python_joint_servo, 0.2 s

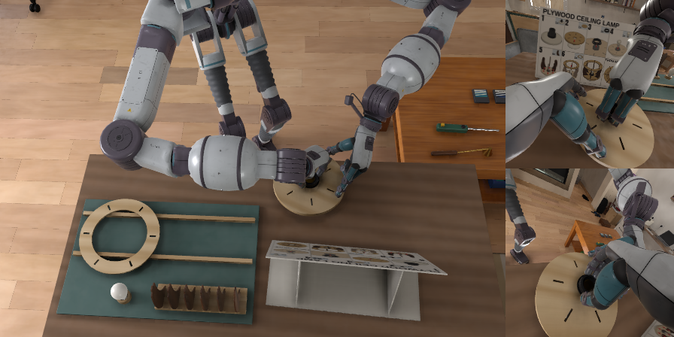R joints 102 41 -76 102 107 -72 -56, 644 -39 85, 1 0 -100, -36 93 0, 42, tips 21 25 153, 33 87 155, 9 89 155. L joints 94 56 -79 120 58 -36 71, 660 32 80, -14 -63 -77, -98 21 0, 85, tips 22 13 152, 22 -130 153, 8 -54 93. Torso joints 393. Base. Camera 1276 -447 1394, -48 17 -86, 40 91 -4
right.servo_j([1.786, 0.717, -1.334, 1.784, 1.864, -1.253, -0.980])
right.gripper.move(0.042)
right.move_thumb(0.021, 0.025, 0.153)
right.move_index(0.033, 0.087, 0.155)
right.move_middle(0.009, 0.089, 0.155)
left.servo_j([1.644, 0.976, -1.387, 2.089, 1.017, -0.632, 1.247])
left.gripper.move(0.085)
left.move_thumb(0.022, 0.013, 0.152)
left.move_index(0.022, -0.130, 0.153)
left.move_middle(0.008, -0.054, 0.093)
torso.move(0.393)
base.move(0.000, 0.000, 0.000)

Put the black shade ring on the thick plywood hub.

right.servo_j([1.785, 0.754, -1.348, 1.839, 1.796, -1.156, -0.809])
right.gripper.move(0.027)
right.move_thumb(0.022, 0.035, 0.152)
right.move_index(0.033, 0.083, 0.154)
right.move_middle(0.009, 0.080, 0.152)
left.servo_j([1.641, 0.975, -1.388, 2.089, 1.015, -0.631, 1.248])
torso.move(0.394)
